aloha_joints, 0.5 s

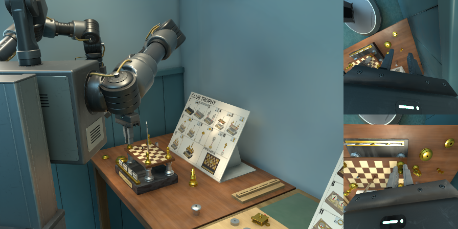R joints 112 15 -127 120 -54 5 -135, 437 -142 141, 0 0 -100, 58 81 0, 13. L joints 121 -4 -121 68 -71 40 75, 590 40 314, 1 0 -100, 100 7 1, 37. Torso joints 734. Base. Camera -868 -605 674, 93 20 -30, 19 -98 -4
[2.108, -0.072, -2.106, 1.192, -1.240, 0.699, 1.310, 0.34, 1.956, 0.259, -2.210, 2.094, -0.936, 0.079, -2.352, 0.12, 0.734, 0.000, 0.000, 0.000]

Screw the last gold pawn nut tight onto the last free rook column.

[2.105, -0.073, -2.107, 1.191, -1.239, 0.697, 1.310, 0.34, 1.922, 0.280, -2.166, 2.088, -0.982, 0.070, -1.553, 0.00, 0.736, 0.000, 0.000, 0.000]
